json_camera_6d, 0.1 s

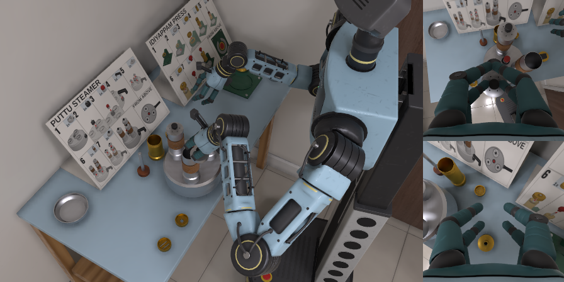R -41 -166 1528, -57 51 64, -2 -79 61, 33, tips 19 -25 131, 19 25 131, -19 24 131, -19 -24 131. L -45 13 1239, -43 21 88, 66 -59 46, 0, tips 19 4 131, 19 -9 130, -19 -15 131, -19 17 131. Base. Camera 2022, 0 -62 -79
{"right": {"position": [-0.041, -0.166, 1.528], "rotation": [-0.824, -0.336, -0.457, -0.018, -0.789, 0.614], "gripper": 0.033, "thumb": [0.019, -0.025, 0.131], "index": [0.019, 0.025, 0.131], "middle": [-0.019, 0.024, 0.131], "ring": [-0.019, -0.024, 0.131]}, "left": {"position": [-0.045, 0.013, 1.239], "rotation": [-0.614, -0.780, -0.118, 0.661, -0.590, 0.464], "gripper": 0.000, "thumb": [0.019, 0.004, 0.131], "index": [0.019, -0.009, 0.130], "middle": [-0.019, -0.015, 0.131], "ring": [-0.019, 0.017, 0.131]}, "base": [0.000, 0.000, 0.000]}

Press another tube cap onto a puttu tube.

{"right": {"position": [-0.041, -0.166, 1.528], "rotation": [-0.824, -0.336, -0.457, -0.019, -0.789, 0.615], "gripper": 0.033, "thumb": [0.019, -0.025, 0.131], "index": [0.019, 0.025, 0.131], "middle": [-0.019, 0.024, 0.131], "ring": [-0.019, -0.025, 0.131]}, "left": {"position": [-0.070, 0.001, 1.256], "rotation": [-0.613, -0.781, -0.120, 0.661, -0.590, 0.464], "gripper": 0.000, "thumb": [0.019, 0.001, 0.130], "index": [0.019, -0.005, 0.129], "middle": [-0.019, -0.010, 0.129], "ring": [-0.019, 0.013, 0.130]}, "base": [0.000, 0.000, 0.000]}
